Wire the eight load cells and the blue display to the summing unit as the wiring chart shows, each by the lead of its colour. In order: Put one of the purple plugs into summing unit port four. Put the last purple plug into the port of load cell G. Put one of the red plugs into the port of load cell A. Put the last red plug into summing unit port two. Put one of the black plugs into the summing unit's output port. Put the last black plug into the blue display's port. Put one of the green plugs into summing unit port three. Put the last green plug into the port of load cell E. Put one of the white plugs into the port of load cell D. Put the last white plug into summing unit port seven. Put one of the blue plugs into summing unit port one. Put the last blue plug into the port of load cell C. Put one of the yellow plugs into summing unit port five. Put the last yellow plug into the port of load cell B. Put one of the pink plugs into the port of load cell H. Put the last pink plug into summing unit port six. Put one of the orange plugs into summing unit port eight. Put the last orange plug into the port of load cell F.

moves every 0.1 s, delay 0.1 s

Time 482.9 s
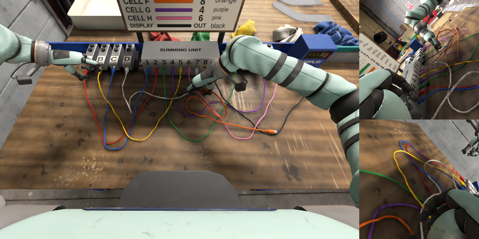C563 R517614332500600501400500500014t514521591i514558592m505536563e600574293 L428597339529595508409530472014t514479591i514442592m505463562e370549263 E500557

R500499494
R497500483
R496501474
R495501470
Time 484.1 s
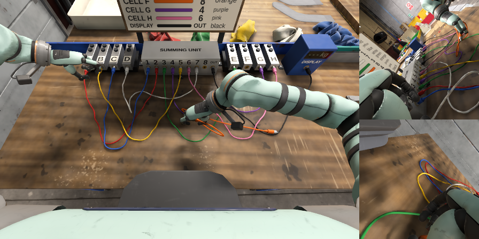C563 R511619304500600501400500500014t514521591i514558592m505536563e604579287 L428597339529595508409530472014t514479591i514442592m505463562e370549264 E500557

R501516494
R501516496
R500516496
R500516496
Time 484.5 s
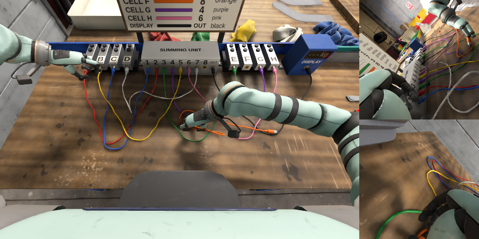C563 R511627302500600500400500500014t514521591i514558592m505536563e604584283 L428597339529595508409530472014t514479591i514442592m505463562e370549264 E500557

R501512497t499495500i499505500e498510493
R501505498t498490501i499511500e499506496
Rt499488504i499515504e499502499
Rt499489504
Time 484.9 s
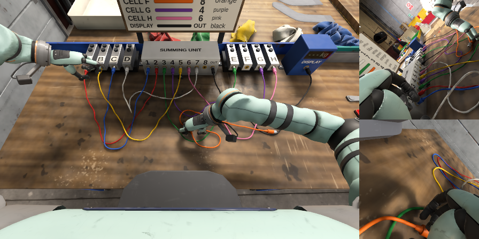C563 R511631301500600500400500500023t513515591i513564592m505536563e603587281 L428597339529595508409530472014t514479591i514442592m505463562e370549264 E500557

hold
Rt500496501
R501496499
R501490499
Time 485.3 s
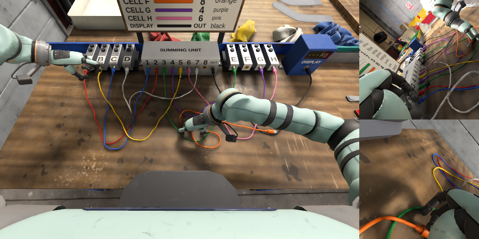C563 R511631301500600500400500500036t512506595i513573596m505536563e603588281 L428597339529595508409530472014t514479591i514442592m505463562e370549264 E500557

R501486499
R501486499
R501489499t500496505i500505506
R501493499t500492509i499511509
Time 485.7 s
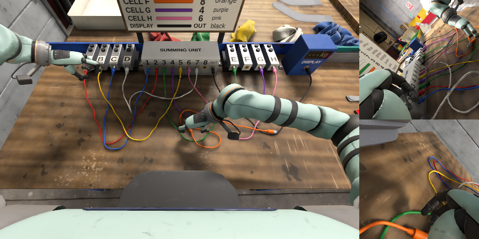C563 R511626301500600500400500500037t513506595i513573596m505536563e604585282 L428597339529595508409530472014t514479591i514442592m505463562e370549264 E500557

Rt502486509i500512508
Rt501488504
Ri501504500
R500499499t499497499i500502499
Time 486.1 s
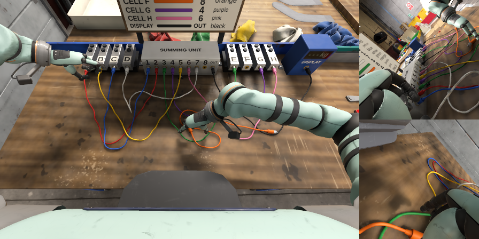C563 R511625301500600500400500500057t514492604i513587605m505536563e604584283 L428597339529595508409530472014t514479591i514442592m505463562e370549264 E500557

hold
hold
Rt500499500
hold
hold
